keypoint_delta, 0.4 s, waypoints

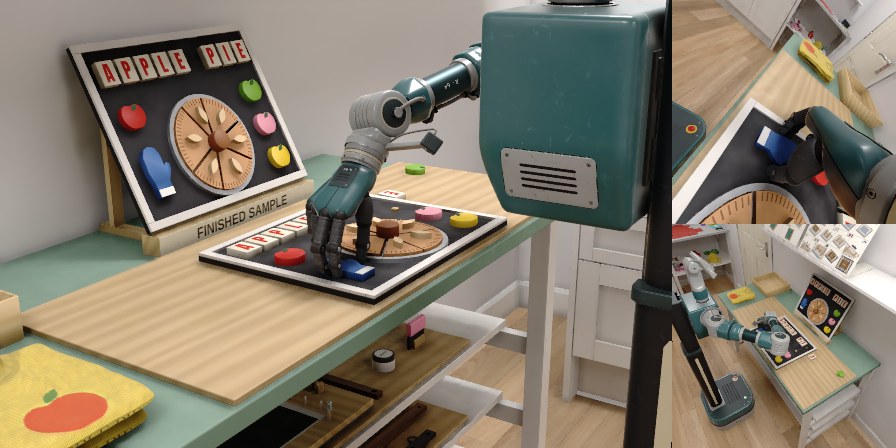R 5 444 1207, -2 100 -2, -60 -3 -80, 51, tips 15 12 125, 23 79 126, 6 79 126, -10 41 66, -21 39 60. Base. Camera 480, -1 30 95, 100 2 0

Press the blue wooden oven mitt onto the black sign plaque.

R500500499486500481513500518t500513498i500491499m500490498r500500499l500500499 B500500500
